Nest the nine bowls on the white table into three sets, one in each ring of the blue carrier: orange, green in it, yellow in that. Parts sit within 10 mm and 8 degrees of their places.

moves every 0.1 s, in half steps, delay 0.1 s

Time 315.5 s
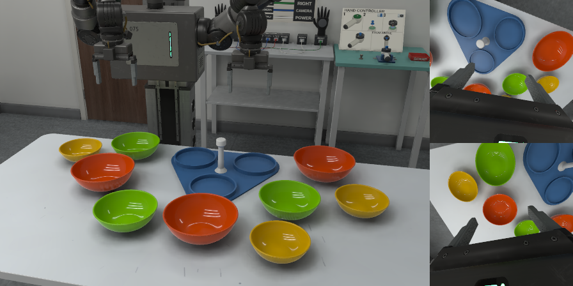C525 R419605590500600500599500484110e379505637 L526609580500600500599500484110e563522628

hold
R500496500 L500496500
R500486500e500486500 L500486500e500486500
R500472500e500472500 L500472500e500472500
R499460502e500460500 L499460502e500460500
R499452502e499456502 L499452502e499454502
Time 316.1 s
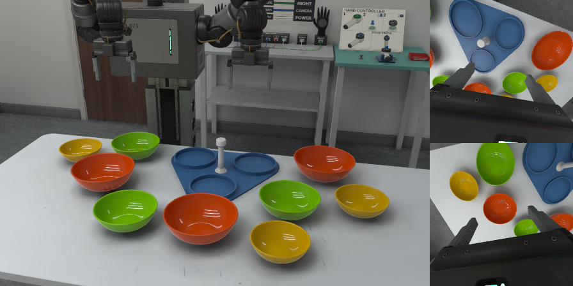C525 R419602590500600500599500484110e379502637 L526606580500600500599500484110e563519628

R500448500e499452504 L500446500e499452504
R500450500e499454504 L500448500e499454502
R500456500e499456502 L500456500e500456500
R500456500e500456500 L500458500e500456500
R500458500e500458500 L500458500e500458500
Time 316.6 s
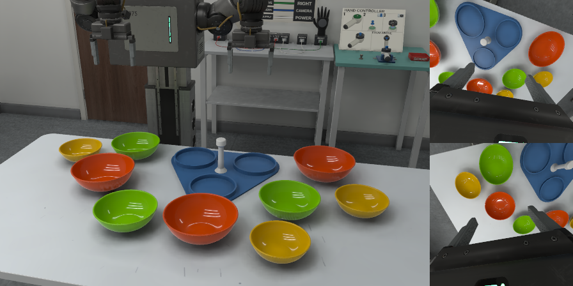C525 R419588590500600500599500484110e379490638 L526592580500600500599500484110e563507629

R499458502e500458500 L497458501e500458500
R499458502e500458500 L497458501e500458500
R500458500e500458500 L500458500e500458500
R500458500e500458500 L500458500e500458500
R500458500e500458500 L500458500e500458500
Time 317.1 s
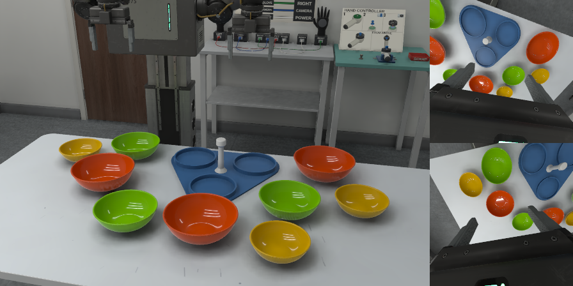C525 R419576590500600500599500484110e379479638 L526581580500600500599500484110e563495629

R500460500e500458500 L500460500e500460500
R498464499e499460497 L500464500e501462498
R498474499e501464492 L500472500e502466494
R500486500e500478494 L500486500
L500496500
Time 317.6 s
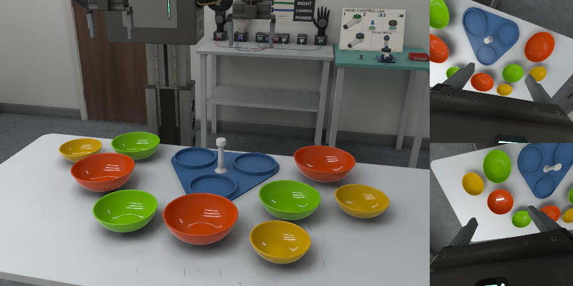C525 R419567590500600500599500484110e379468637 L526572580500600500599500484110e563485628

hold
hold
hold
hold
B500500504
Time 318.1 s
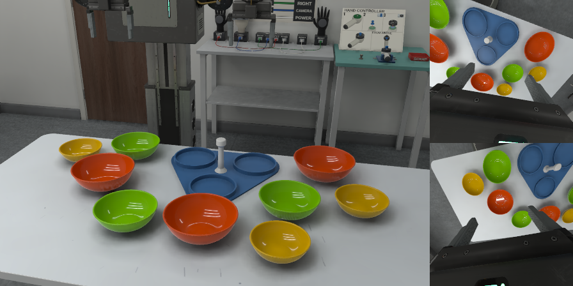C525 R419567590500600500599500484110e380468637 L526572580500600500599500484110e563484628

B500500513
L500500500 B500500526
L504500501 B500500539
R506498502 B500500549
L505500504 B500500559
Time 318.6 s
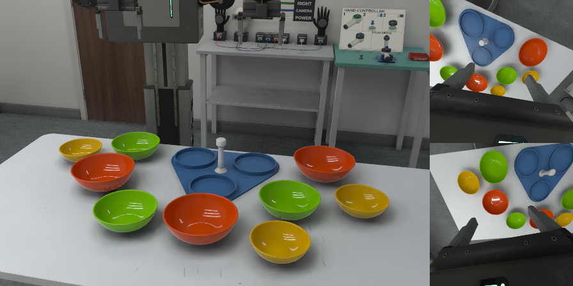C525 R429567588500600500600500493110e384468633 L536572588500600500600500492110e568484637

B500500566
B500500572
B500500575
B500500578
L501500503 B500500577
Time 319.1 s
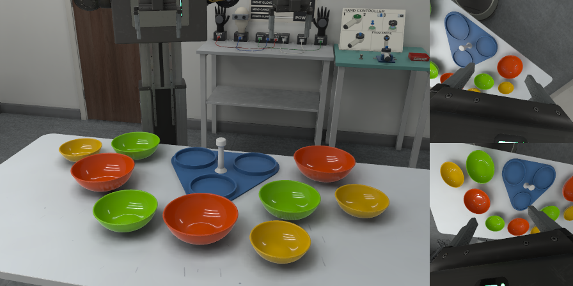C525 R459567589500600500598500519110e403468620 L563572616500600500598500519110e581484670

B500500575
B500500571
B500500564
L496498499 B500500556
B500500546
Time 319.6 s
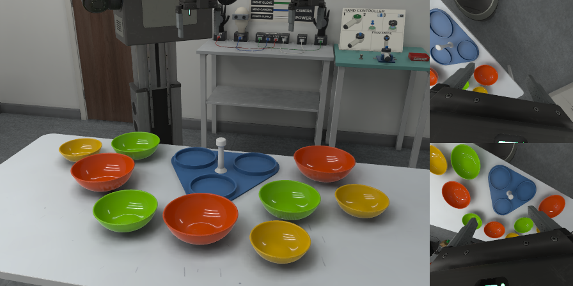C525 R489567597500600500590500544110e427468613 L582572651500600500590500544110e584484709

L497498497 B500500536
B500500524
B500500512
R497500497 L498500495 B506500503
B519500500
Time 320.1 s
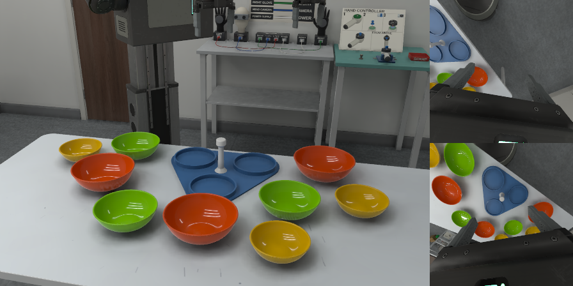C525 R499567602500600500585500552110e438468611 L586572665500600500585500552110e583484725

L500500494 B535500499
B546500499
B551500500
B549500500
B540500500
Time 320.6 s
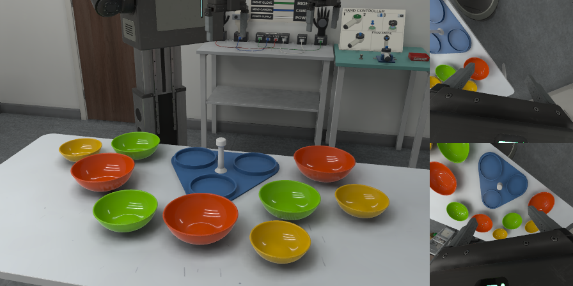C525 R510568583500600500585500552110e447468595 L597572645500600500585500552110e592484709

B525500500
B509500498
B502500491
B503500480
R496500499 L499500497 B506500467
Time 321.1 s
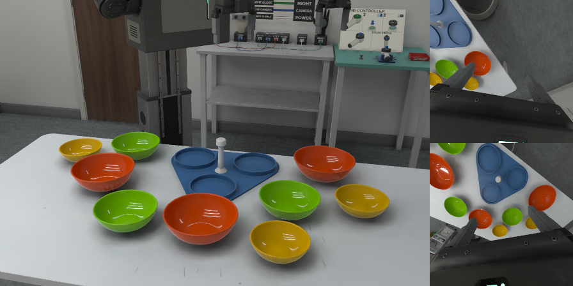C525 R512567576500600500586500551110e453468585 L601571637500600500586500551110e599484697

B508500455
L501504486 B511499445
B513499437
L494496500 B513499431
R494498504 B514499426
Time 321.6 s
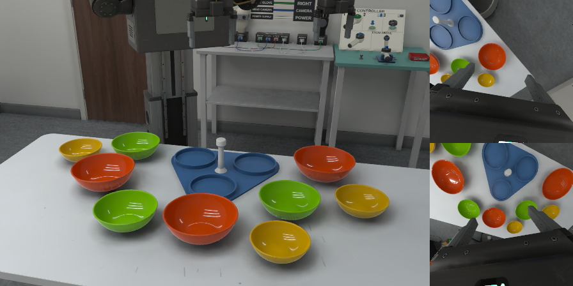C525 R497568563500600500593500536110e439468583 L594572607500600500593500536110e602484668

B515499423
B515499422
B515499423
B515499426
B514499431
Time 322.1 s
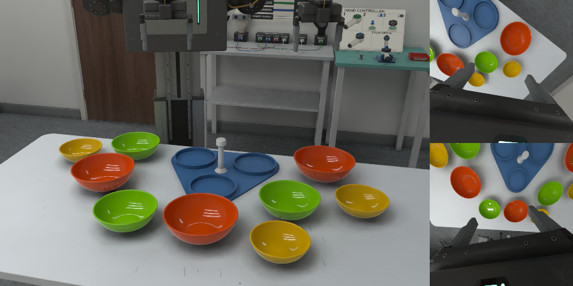C525 R466567550500600500600500508110e416468586 L572572565500600500600500508110e597484620

B512499439
L500498504 B510499448
R503498503 B508499458
L505500504 B506499469
B504500481
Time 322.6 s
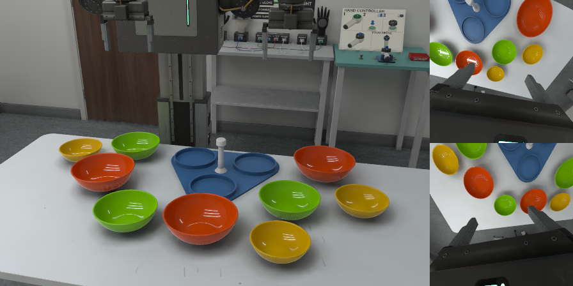C525 R439567545500600500599500485110e400468591 L546572536500600500599500485110e584484586

hold
R504498501 L503498503
hold
hold
hold
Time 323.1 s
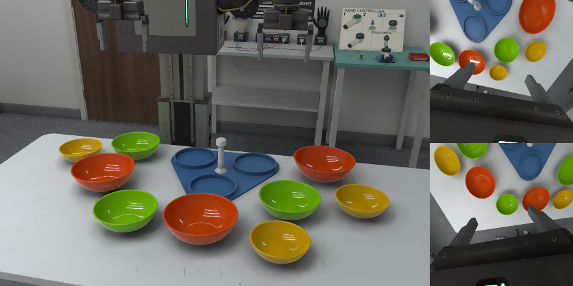C525 R438567546500600500598500483110e398468592 L544572534500600500598500483110e582484581

hold
R494506500500506500460 L509514506500502500460
R488514502499514502460 L522530515501504503460
R481522503501522503460 L538550524500508504460
R477528504502528505500 L547562527500510506500
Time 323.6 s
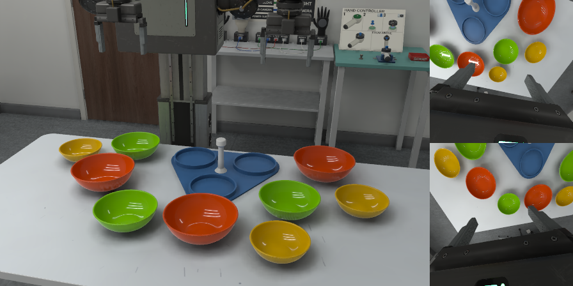C525 R436569546499600500597501476103e398468592 L547576536499600500598501481102e585486582

R473534504502534505460 L554574532502512507460
R468538505502536505460e478522474 L558580534502514505460
R464538503502538505462e467530470 L559584536502514505466
R466536504502536505500e462536466 L557580536502514507500
R466538504503538503500e460538465 L561582537502514507500
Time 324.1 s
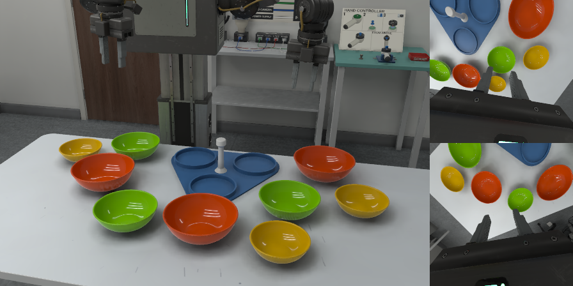C525 R429577546496600503586505450049e392473586 L561594544494600502595507470037e600503588

R468536505503538503500e466534471 L561582537502512505500
R470538505502536505500e464540471 L559582536502512505500e538578539
R467538506502536505500e464542471 L561580535502514505500e531574540
R467538506505538504500 L565580532504516506500e529584542
R466538504506538502500 L564580530504518506500e521570534
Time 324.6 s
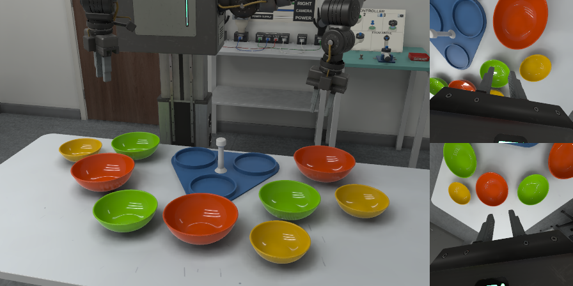C525 R419589548494599508561510422032e382484577 L579618554487599506589514458032e612525600

R468538505506538502500 L567580527505520509500
R470536505504536501500e459544479 L572574520505522509500
R473534504504532501500e460546482 L568566514506522507500
R477528504504526501500e473534487 L557552508506520507500e498608506
R480524503504524501500 L551548507508518507500e491588490
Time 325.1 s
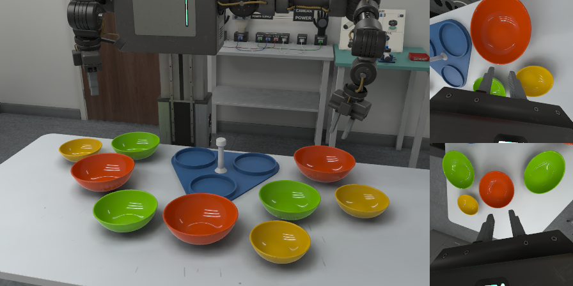C525 R412597549495599514535514407032e373494572 L595636559481597513579523444032e615543605

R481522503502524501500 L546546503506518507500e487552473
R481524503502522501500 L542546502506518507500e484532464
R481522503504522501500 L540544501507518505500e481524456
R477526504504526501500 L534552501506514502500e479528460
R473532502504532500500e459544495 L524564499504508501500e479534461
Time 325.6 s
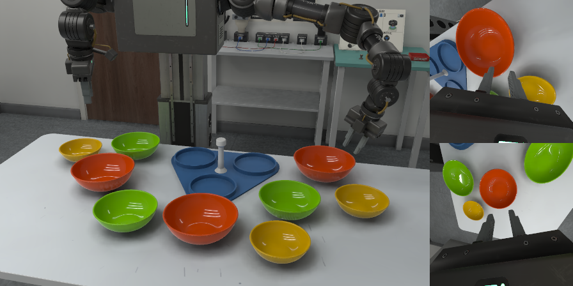C525 R407604550498598518512518402032e367500571 L608651561477594524566533432032e612558598

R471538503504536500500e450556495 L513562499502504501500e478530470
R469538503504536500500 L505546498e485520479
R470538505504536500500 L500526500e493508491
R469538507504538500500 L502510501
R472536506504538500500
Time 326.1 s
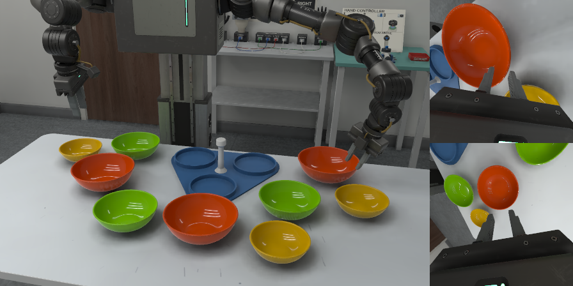C525 R400613550504598521483522404032e356512570 L610663561477594525564535431032e607565590

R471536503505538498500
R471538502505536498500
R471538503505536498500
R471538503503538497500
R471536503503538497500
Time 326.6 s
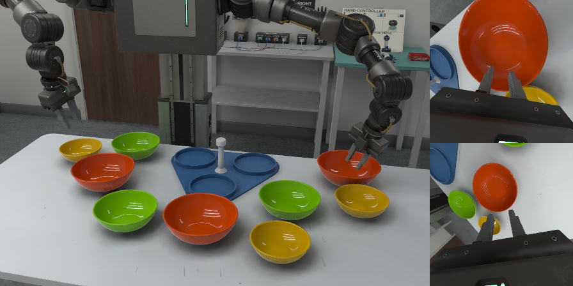C525 R391624551514596523449527418032e346522573 L611663561477594525564534431032e607565590

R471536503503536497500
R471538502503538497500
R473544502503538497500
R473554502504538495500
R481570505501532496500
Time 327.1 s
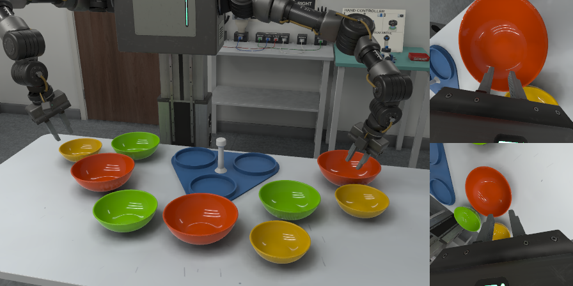C525 R385634552523595520427531439032e335532578 L611663561477594525564534431032e607565590

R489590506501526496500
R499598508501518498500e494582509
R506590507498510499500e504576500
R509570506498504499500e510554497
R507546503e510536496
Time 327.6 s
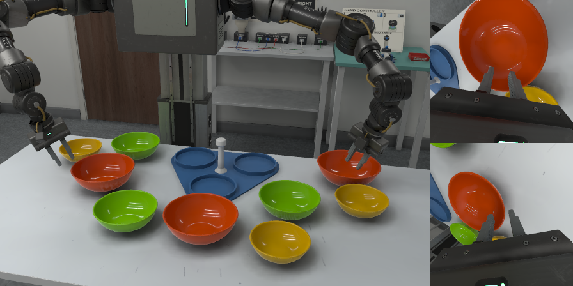C525 R383658554530594516417534456032e332551581 L610663561477594525564534431032e607565590

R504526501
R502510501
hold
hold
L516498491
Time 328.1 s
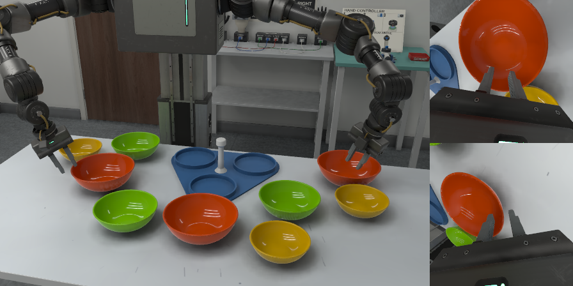C525 R383663554530594516417534457032e334556580 L611663561477594525564534431032e607565590

L533498483
L544496476e468510446
L546498475e452512425
L540496479e440524418
L532496480e438526428
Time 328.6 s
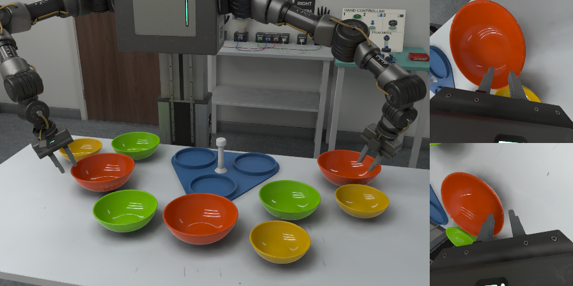C525 R384663554530594515417534456032e334556580 L620662556476594525564535431032e601568579

L529496481e453520451
L531494482499502497500
L525506491
L520528497
L509542504
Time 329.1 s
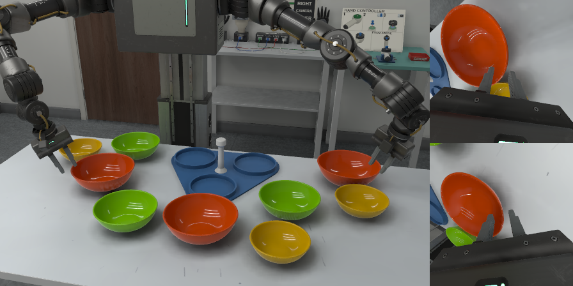C525 R383663554530594515417534456032e333556580 L627663552477594525564534431032e591572568

L498546510500500500487
L494540510
L495528507
L499514504
L499506502
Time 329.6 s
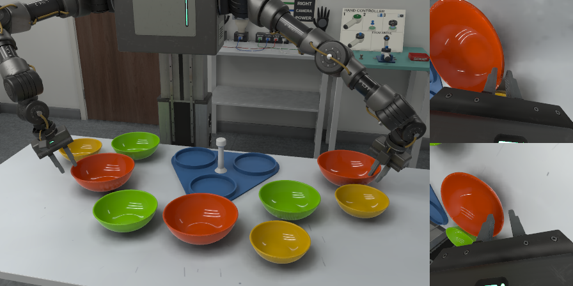C525 R383663554530594516417534456032e333556580 L626672554477594525563534431019e589579570

hold
L500500500500500500481
hold
hold
hold
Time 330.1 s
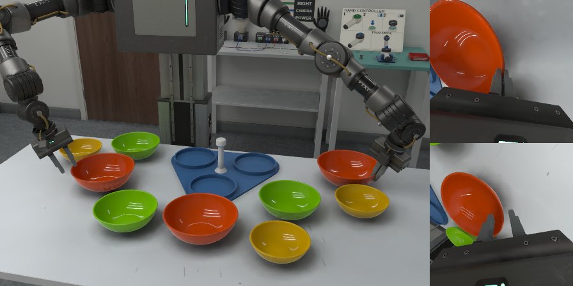C525 R383663554530594516417534456032e333556580 L626673554477594525564534431003e588580570

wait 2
L500480500
L497460501
L484440509502498501500e547422517
L464430516e580398553
L446438522e586410581
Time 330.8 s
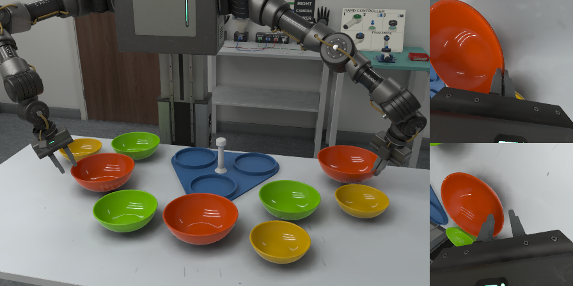C525 R384663554530594516417534457032e333556580 L626668554478594525564533431003e593571571

L437458524
L425474526
L411486529501500503500
L401494534
L395498538
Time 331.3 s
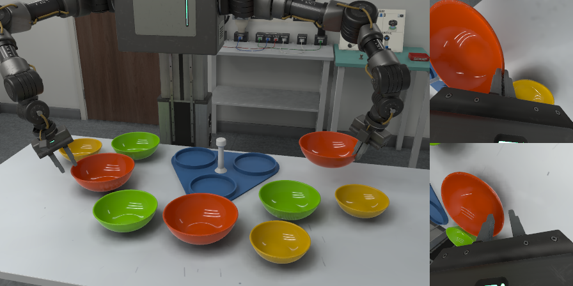C525 R384663554530594516417534456032e333556580 L609656560478594525564533431003e610555591

L394498540
L395498538
L395498538
L395498538
L393498537
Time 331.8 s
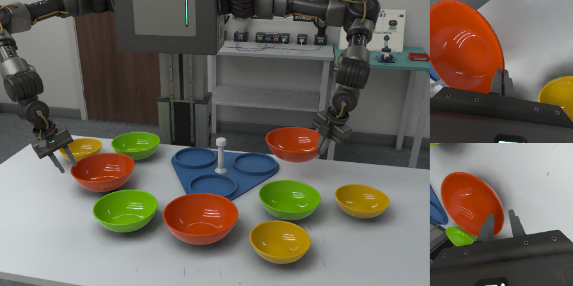C525 R383663554530594516417534456032e333556580 L582656569478595524564533431003e613552598

L395498538
L400500536
L415510531
L435520524
L463528513
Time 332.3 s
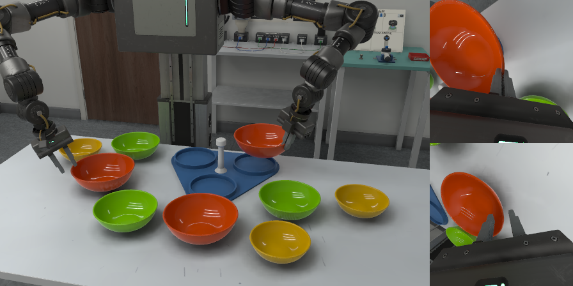C525 R383663554530594516417534456032e333556580 L556657578478594524564533431003e610557593

L487528506
L499516502
hold
hold
hold
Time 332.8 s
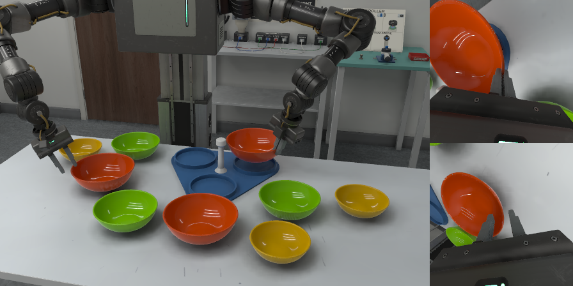C525 R384663554530594516417534456032e333556580 L551662580477594525564534431003e608562590

R504516501 L497512501499502502500e495502491
R509530504 L497526501499504502500
R513538505 L499532502501504503500
R514534503500500500487 L499530502501502503500
R509528504 L500526500
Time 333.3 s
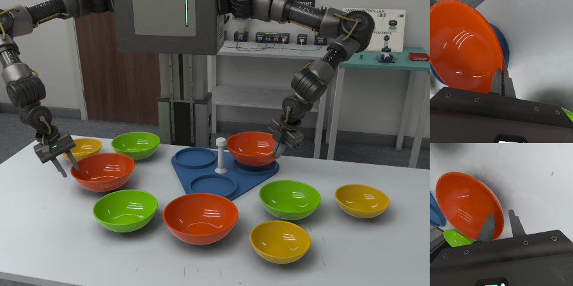C525 R385668554530594516417534457032e335560580 L550667580477594525562534429003e607563589

R506520502 L499518502
R504510501 L499508502
hold
hold
R500500500500500500481 L500500500500500500519
